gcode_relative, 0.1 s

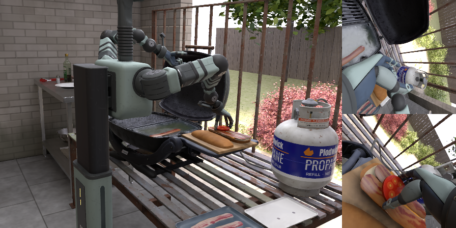R 592 -52 310, 2 0 -100, 100 -3 2, 74, tips 13 -5 105, 18 82 106, 3 81 105, -10 77 102. L 466 118 658, 68 -73 1, -48 -43 77, 39, tips 12 -4 104, 13 -74 105, 6 -37 62, -8 -34 55. Base. Camera -583 -1223 772, 57 79 -24, 82 -58 2

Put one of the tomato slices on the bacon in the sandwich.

T1 G91 G1 X0.0 Y0.0 Z0.0 A0.0 B0.0 C0.0 S76.1
T1 M100 (middle) 0.0 1.2 0.0
T1 M100 (ring) 0.0 1.0 0.0
